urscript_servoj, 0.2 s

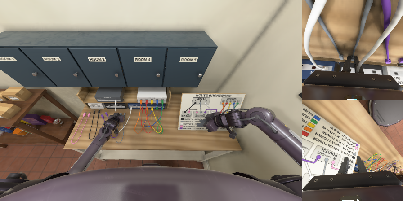R joints -22 64 11 118 -65 -14 57, 404 -310 183, 32 32 -89, -70 72 0, 25. L joints -3 21 -17 81 2 -27 27, 560 263 17, 74 2 -67, -2 100 0, 11. Torso joints 785. Base. Head 0 52. Camera 129 -1 769, 61 0 -79, 0 -100 0
servoj([-0.3837, 1.1143, 0.1898, 2.0512, -1.1297, -0.2446, 0.9862]) # right
rq_move(197) # right
servoj([-0.0581, 0.3692, -0.3017, 1.4172, 0.0373, -0.4752, 0.4713]) # left
rq_move(229) # left
set_torso([0.785])
set_base([0.000, 0.000, 0.0000])
set_head([-0.0010, 0.9068])

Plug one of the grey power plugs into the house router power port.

servoj([-0.3854, 1.1153, 0.1938, 2.0544, -1.1321, -0.2441, 0.9894]) # right
servoj([-0.0792, 0.4185, -0.2874, 1.4881, -0.0048, -0.5100, 0.5118]) # left
rq_move(255) # left
set_torso([0.784])
set_base([0.000, 0.000, -0.0001])
